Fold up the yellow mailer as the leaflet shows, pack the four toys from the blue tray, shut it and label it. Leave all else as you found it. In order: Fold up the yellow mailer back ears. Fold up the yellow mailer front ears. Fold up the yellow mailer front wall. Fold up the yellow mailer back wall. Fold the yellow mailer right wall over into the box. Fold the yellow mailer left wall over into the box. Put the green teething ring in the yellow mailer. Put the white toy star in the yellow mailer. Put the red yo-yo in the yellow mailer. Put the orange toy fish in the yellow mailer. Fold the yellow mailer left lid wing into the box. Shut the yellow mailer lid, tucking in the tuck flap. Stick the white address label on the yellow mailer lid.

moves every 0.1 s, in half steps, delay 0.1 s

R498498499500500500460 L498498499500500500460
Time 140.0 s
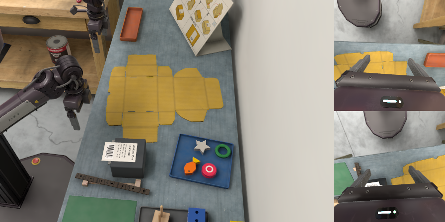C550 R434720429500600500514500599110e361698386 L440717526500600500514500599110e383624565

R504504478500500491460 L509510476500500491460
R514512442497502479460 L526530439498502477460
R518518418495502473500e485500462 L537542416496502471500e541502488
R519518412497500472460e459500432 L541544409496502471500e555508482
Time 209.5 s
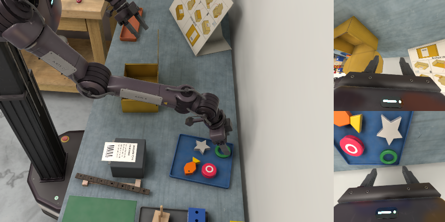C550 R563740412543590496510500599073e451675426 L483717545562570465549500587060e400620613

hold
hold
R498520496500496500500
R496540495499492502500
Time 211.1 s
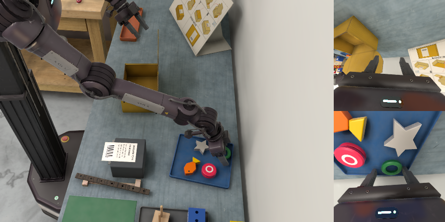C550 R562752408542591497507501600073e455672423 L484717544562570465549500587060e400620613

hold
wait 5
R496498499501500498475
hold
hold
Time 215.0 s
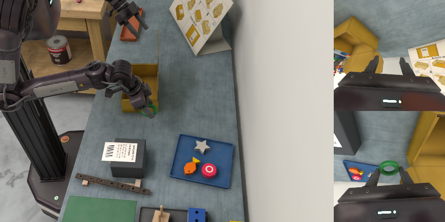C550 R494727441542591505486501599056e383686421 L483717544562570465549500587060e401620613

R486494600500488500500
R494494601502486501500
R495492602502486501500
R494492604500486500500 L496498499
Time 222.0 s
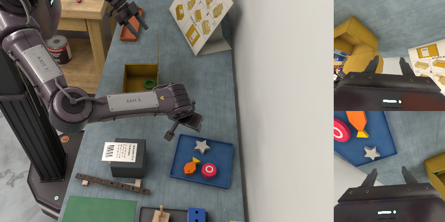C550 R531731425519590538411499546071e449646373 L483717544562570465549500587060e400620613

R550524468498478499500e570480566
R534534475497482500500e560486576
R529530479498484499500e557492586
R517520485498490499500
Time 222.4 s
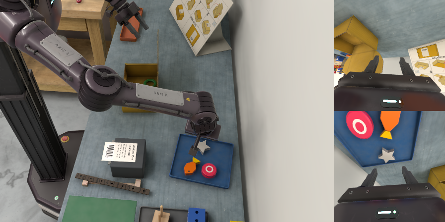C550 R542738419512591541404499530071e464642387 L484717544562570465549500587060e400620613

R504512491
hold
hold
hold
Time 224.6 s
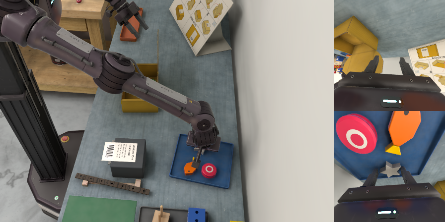C550 R543752418511591541403500526065e470649408 L483717544562570465549500587060e400620613

hold
hold
hold
R493496500
hold
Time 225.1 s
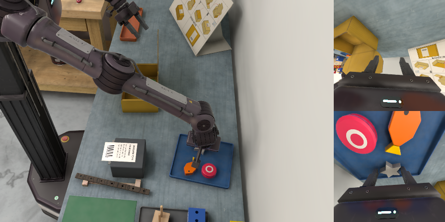C550 R543752418511591540403500526065e470649408 L483717544562570465549500587060e400620613

hold
hold
R493496500500500500477
hold
hold
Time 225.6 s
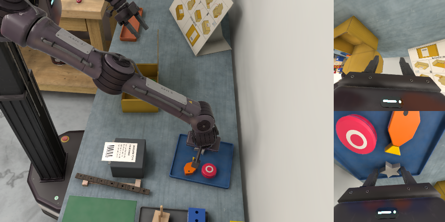C550 R542752418511591541403500526065e470649407 L483717544562570465549500587060e400620613

hold
hold
hold
hold
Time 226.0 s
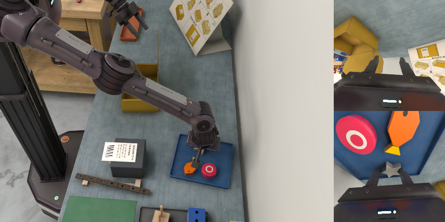C550 R542752418511591540403500526054e470649407 L483717544562570465549500587060e400620613

hold
R492468501e494478448
R486440505e484462402
R475430506503504500500e463470397
R461438515502508501500e451488412
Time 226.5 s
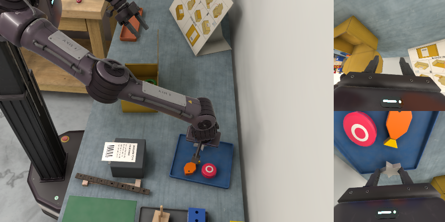C550 R542746418511591540404501526054e468644395 L484717545562570465549500587060e400620613

R449442524500510500500e445498423
R435454536501512498500e438504430
R419468544503516500500
R411480548502518501500
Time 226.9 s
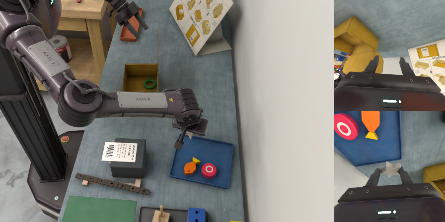C550 R531734423515591539406501534054e454643376 L483717544562570465549500587060e400620613

R411486548500520500500
R411488548501522498500
R410488545503522500500
R410488545502524501500
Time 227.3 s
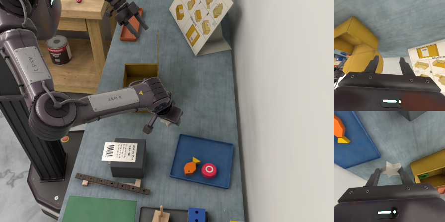C550 R512731433521591536413501549054e441642365 L483717544562570465549500587060e400620613

R411490548502526501500
R414490550500526500500
R422488559500528500500
R437488570500530500500e514528518
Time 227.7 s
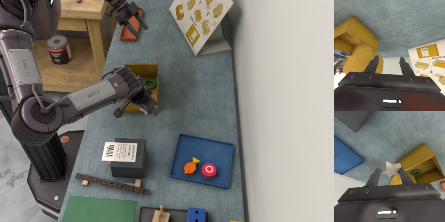C550 R493728443528591532424501565054e433642361 L483717544562570465549500587060e400620613

R457488583500530500500
R484488591500532500500
R502492592500534500500
R518502589500534500500
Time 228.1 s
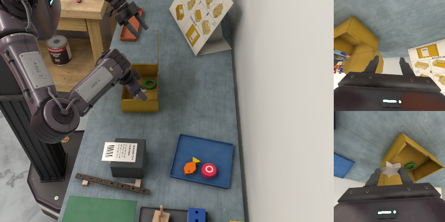C550 R484726463535591523444500583054e439652369 L483717544562570465549500587060e400620613

R526520578500532500500
R530550556500522500500e529534567
R526572532501512498500e518512536
R514580511e509502514
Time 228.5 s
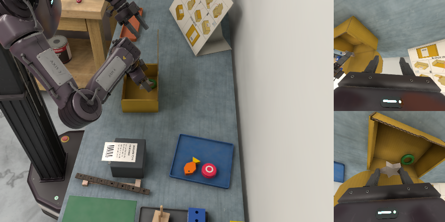C550 R490734479539591515462501592054e448665389 L484717545562570465549500587060e400620613

R502578497503502500500e505500506
R499562494
R499544494
R500528497
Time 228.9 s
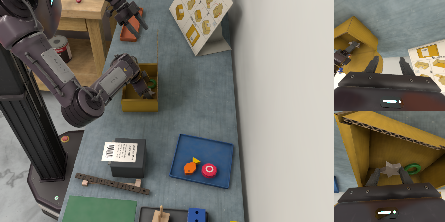C550 R491749479539591515464500593054e449665392 L483717544562570465549500587060e400620613

R500518497
hold
hold
hold
hold
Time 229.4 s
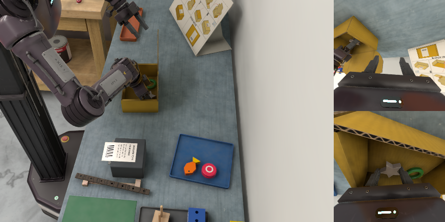C550 R491752479540591516464500593054e449666392 L483717545562570465549500587060e400620613

hold
R501502496
R502502497
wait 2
R500502497500500500511
hold
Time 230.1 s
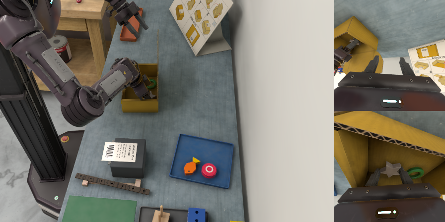C550 R492752479539591515464500593054e450666392 L483717544562570465549500587060e401620613

hold
hold
hold
hold
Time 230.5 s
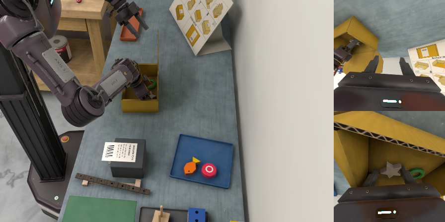C550 R492753479539591515464500593065e450666392 L484717544562570465549500587060e400620613

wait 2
R498496499
R498474499
R497448498
R489424494e497492485
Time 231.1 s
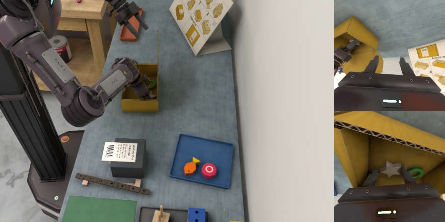C550 R492750479539591516464500593065e449666392 L483717545562570465549500587060e400620613

R483410487500502500500e492494484
R486418459500508500500
R490438427500516500500
R497466405499520502500
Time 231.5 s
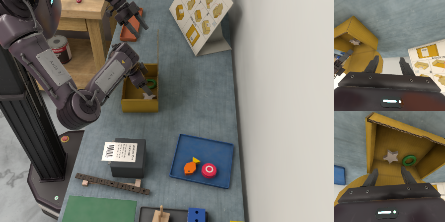C550 R490735477540590515465500594065e447664387 L483717545562570465549500587060e401620613

R503492394499520502500
R508506390499520502500e468454433
R514508393499520502500e470450440
R526506397500518503500e472454454
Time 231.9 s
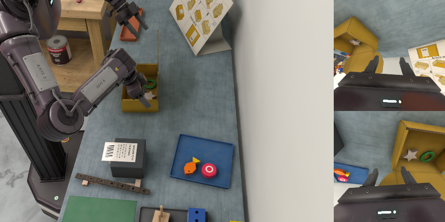C550 R490729456541591509478500598065e439657373 L483717544562570465549500587060e401620613

R537506402500516503500e479458464
R552504412499516504500
R565502418499516504500
R573500425499516504500
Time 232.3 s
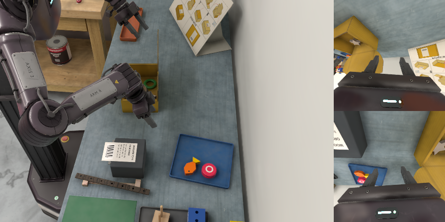C550 R497731434540592503492500600065e434648365 L483717544562570465549500587060e400620613

R578498431499514504500
R578500434501512506500
R578500434501512506500
R577498435500512507500
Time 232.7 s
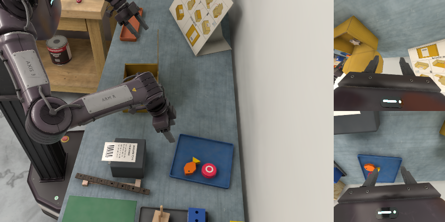C550 R516731416535594499504500600065e438647366 L484717544562570465549500587060e400620613

R577498435500510507500
R578502437501510506500
R576508437502510507500
R565526444501508508500
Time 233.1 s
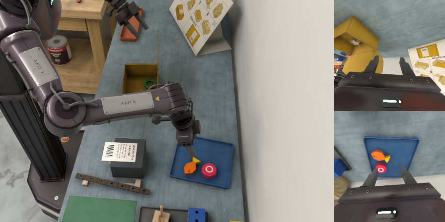C550 R534731402530595497512500599065e447648372 L483717544562570465549500587060e400620613

R555544454500508507500
R533542470499506504500
R511524486
R498508496
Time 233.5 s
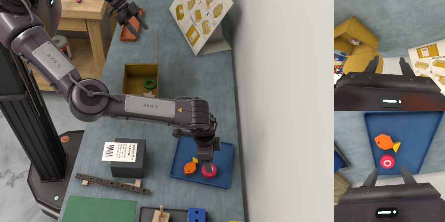C550 R545738393524597496518499598065e458649384 L484717544562570465549500587060e400620613

R494502498
hold
hold
hold
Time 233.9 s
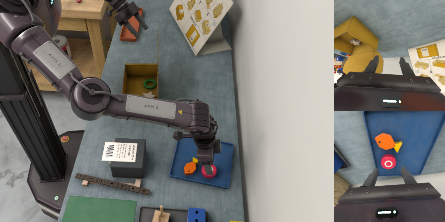C550 R546740392524597496518500598065e458649385 L483717544562570465549500587060e400620613

hold
hold
R496496502
hold
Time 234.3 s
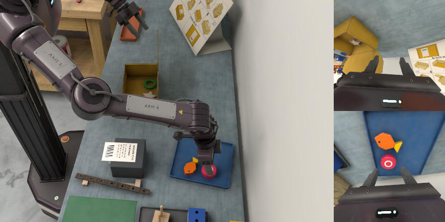C550 R546741392524597496518500598065e458649385 L484717544562570465549500587060e400620613

hold
R496520499499502502500
R494542498499504502500
R496546499
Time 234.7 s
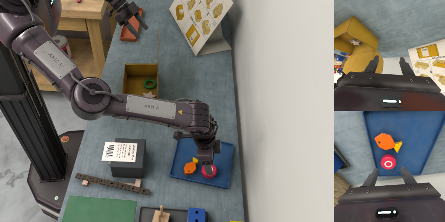C550 R546741392524597495518500598065e459650386 L483717544562570465549500587060e400620613

R497538498500502500500
R497528500
R497518500
R497508500
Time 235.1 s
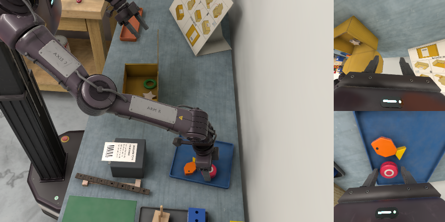C550 R546751392523597495520501598065e461653391 L484717544562570465549500587060e400620613

hold
hold
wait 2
R496496499
hold
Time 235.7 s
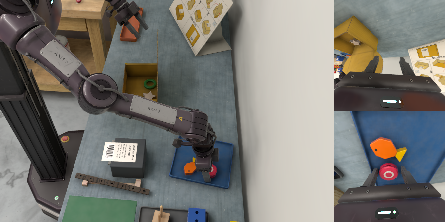C550 R546753392523597495520501598065e461653392 L483717544562570465549500587060e400620613

R496498499
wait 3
R496498499501500498475
hold
R497498498500500500500
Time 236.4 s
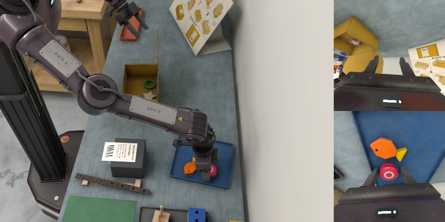C550 R545753392524597495520500598065e460653391 L484717544562570465549500587060e400620613

hold
hold
hold
hold
